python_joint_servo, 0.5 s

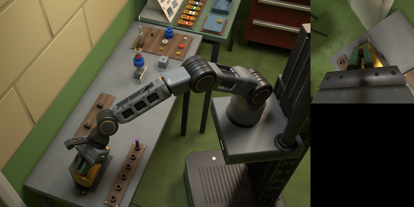R joints -18 49 62 28 31 140, 720 259 117, 54 43 -73, 62 -78 0, 11. Torso joints 498. Base. Camera 524 850 1128, -6 -64 -76, -99 11 -1
arm.servo_j([-0.309, 0.857, 1.079, 0.495, 0.540, 2.439])
arm.gripper.move(0.011)
torso.move(0.498)
base.move(0.000, 0.000, 0.000)

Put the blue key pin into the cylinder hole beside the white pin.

arm.servo_j([-0.309, 0.870, 1.091, 0.516, 0.517, 2.417])
arm.gripper.move(0.026)
